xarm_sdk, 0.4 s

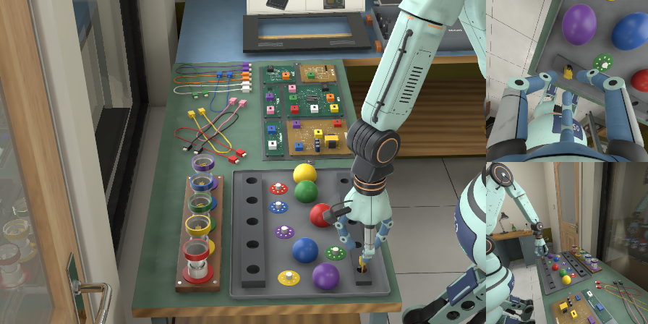R 294 149 77, 0 0 -100, 0 -100 0, 36, tips 0 -26 146, 23 13 146, -23 13 146. Base. Camera 504 1289 1061, 2 -83 -56, -100 0 -3
arm.set_servo_cartesian([293.6, 149.2, 77.1, 179.8, -0.2, -0.3])
arm.set_gripper_position(217)
arm.move_thumb(0.0, -25.7, 146.2)
arm.move_index(22.8, 13.1, 146.3)
arm.move_middle(-22.9, 13.3, 146.4)
base.move(0.0, 0.0, 0.0)

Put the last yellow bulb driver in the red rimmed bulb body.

arm.set_servo_cartesian([294.6, 149.2, 55.4, 179.8, -0.2, -0.3])
arm.set_gripper_position(154)
arm.move_thumb(0.0, -19.9, 146.2)
arm.move_index(17.6, 10.4, 146.3)
arm.move_middle(-17.4, 10.1, 146.4)
